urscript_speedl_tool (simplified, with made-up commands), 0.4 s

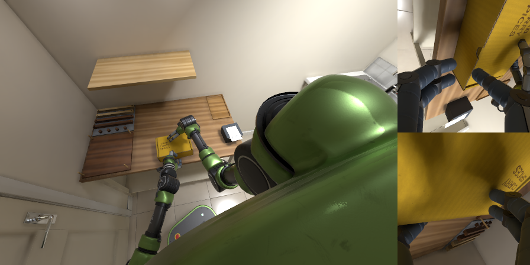R -174 839 523, -65 76 -9, -42 -46 -78, 66, tips 0 -43 145, 12 41 147, -12 40 146. L -130 807 349, 13 80 58, -38 -50 78, 20, tips 0 20 146, 12 -18 146, -12 -18 147. Base. Head -37 56. Camera 919, 0 83 55, 100 0 0

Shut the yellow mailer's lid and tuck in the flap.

right: speedl(in_tool([-0.054, 0.015, -0.056, 0.00, 0.00, 0.00]), a=5)
right: rq_move(146)
right: set_thumb([0.000, -0.003, 0.003])
right: set_index([0.000, -0.013, -0.001])
right: set_middle([0.000, -0.031, 0.002])
left: speedl(in_tool([0.000, 0.000, 0.000, 0.00, 0.00, 0.00]), a=5)
left: rq_move(214)
left: set_thumb([0.000, 0.000, 0.000])
left: set_index([0.000, 0.000, 0.000])
left: set_middle([0.000, 0.000, 0.000])
set_base([0.000, 0.000, 0.000])
set_head([0.00, 0.00])
